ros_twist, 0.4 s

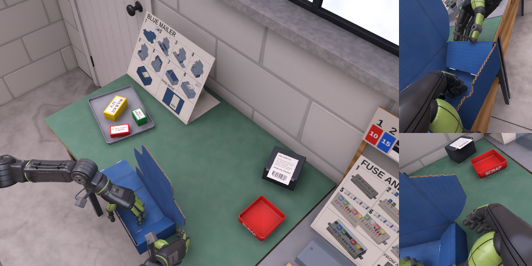R 492 -106 919, 24 78 -58, 87 -44 -23, 74, tips 18 -1 124, 21 88 126, 4 89 125, -13 89 122, -28 91 109. L 439 45 868, -14 -19 -97, -67 74 -5, 76, tips 15 -2 124, 21 -92 125, 4 -93 125, -12 -93 121, -28 -92 108. Base. Camera 236 -541 2012, 43 47 -77, 74 -67 0

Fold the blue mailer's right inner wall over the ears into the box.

right_twist: {linear: {x: -0.015, y: 0.005, z: -0.002}, angular: {x: 0.02, y: 0.12, z: -0.04}}
right_gripper: {position: 0.051}
right_thumb: {thumb_x: 0.000, thumb_y: 0.028, thumb_z: -0.002}
right_index: {index_x: 0.000, index_y: -0.018, index_z: 0.000}
right_middle: {middle_x: 0.000, middle_y: -0.013, middle_z: 0.000}
right_ring: {ring_x: 0.000, ring_y: -0.004, ring_z: 0.000}
right_little: {little_x: 0.000, little_y: -0.005, little_z: -0.001}
left_twist: {linear: {x: 0.000, y: 0.000, z: 0.000}, angular: {x: 0.00, y: 0.00, z: 0.00}}
left_gripper: {position: 0.074}
left_thumb: {thumb_x: 0.000, thumb_y: 0.000, thumb_z: 0.000}
left_index: {index_x: 0.000, index_y: 0.000, index_z: 0.000}
left_middle: {middle_x: 0.000, middle_y: 0.000, middle_z: 0.000}
left_ring: {ring_x: 0.000, ring_y: 0.000, ring_z: 0.000}
left_little: {little_x: 0.000, little_y: 0.000, little_z: 0.000}
cmd_vel: {linear: {x: 0.000, y: 0.000}, angular: {z: 0.000}}
